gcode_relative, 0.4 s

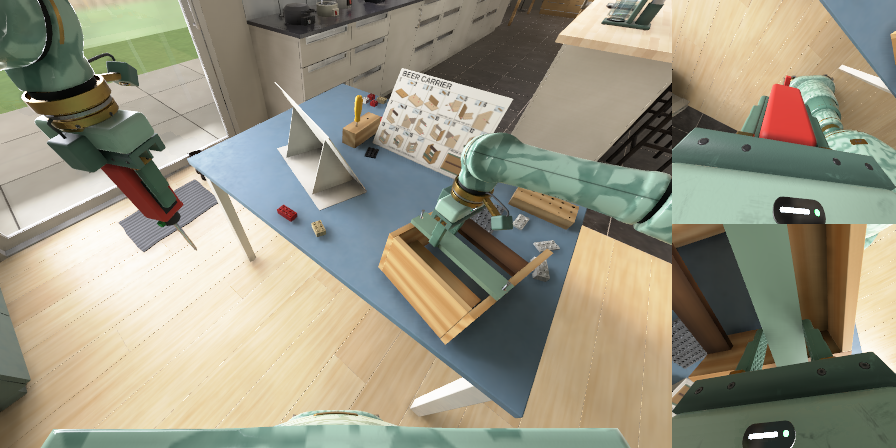R 480 -248 173, -3 6 -100, -54 84 6, 49. L 401 273 377, 1 -2 -100, -26 -96 2, 42. Base. Head 0 50. Camera 128 0 635, 64 0 -77, 0 -100 0

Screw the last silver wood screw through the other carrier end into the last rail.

T1 G91 G1 X-0.8 Y0.1 Z-0.1 A-0.3 B0.1 C0.0 S70.1
T2 G91 G1 X0.0 Y0.0 Z0.0 A0.0 B0.0 C0.0 S31.8
